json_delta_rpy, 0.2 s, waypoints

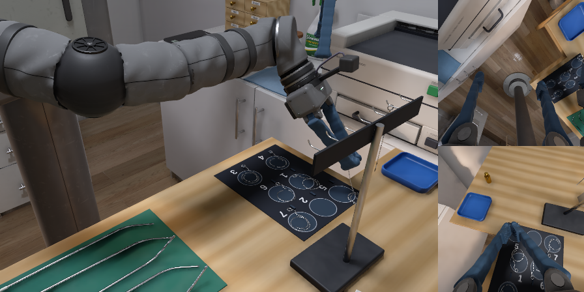R 622 232 69, 65 3 -76, 17 -98 10, 0. L 444 465 190, 0 0 -100, 44 -90 0, 124. Camera 786 -373 477, -51 67 -54, 80 60 -1

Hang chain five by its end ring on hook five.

{"right": {"position": {"x": -5.4, "y": -11.3, "z": 36.2}, "rotation": {"roll": -9.9, "pitch": -5.1, "yaw": 4.4}}, "left": {"position": {"x": 0.3, "y": -0.1, "z": 0.1}}}
